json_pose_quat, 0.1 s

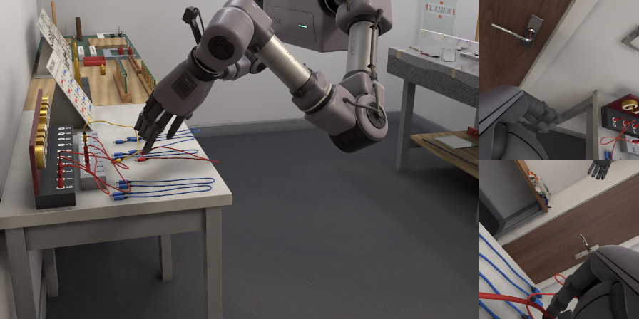R 386 -278 89, 53 13 -84, 36 86 36, 1, tips 13 34 125, 21 56 126, 5 44 68, -12 41 60, -27 39 54. L 497 250 369, -33 -83 -46, -84 3 55, 96, tips 15 12 123, 26 -105 124, 5 -106 125, -16 -106 122, -40 -102 103. Base. Camera 905 1316 648, -43 -84 -34, -89 46 0
{"right": {"position": [0.386, -0.278, 0.089], "rotation": [0.251, 0.230, 0.931, 0.132], "gripper": 0.001, "thumb": [0.013, 0.034, 0.125], "index": [0.021, 0.056, 0.126], "middle": [0.005, 0.044, 0.068], "ring": [-0.012, 0.041, 0.060], "little": [-0.027, 0.039, 0.054]}, "left": {"position": [0.497, 0.250, 0.369], "rotation": [0.502, 0.685, -0.510, 0.136], "gripper": 0.096, "thumb": [0.015, 0.012, 0.123], "index": [0.026, -0.105, 0.124], "middle": [0.005, -0.106, 0.125], "ring": [-0.016, -0.106, 0.122], "little": [-0.040, -0.102, 0.103]}, "base": [0.000, 0.000, 0.000]}

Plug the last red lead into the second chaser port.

{"right": {"position": [0.402, -0.253, 0.112], "rotation": [0.148, 0.308, 0.927, 0.154], "thumb": [0.014, 0.041, 0.123], "index": [0.021, 0.050, 0.124], "middle": [0.005, 0.044, 0.067]}, "left": {"position": [0.498, 0.250, 0.368]}}
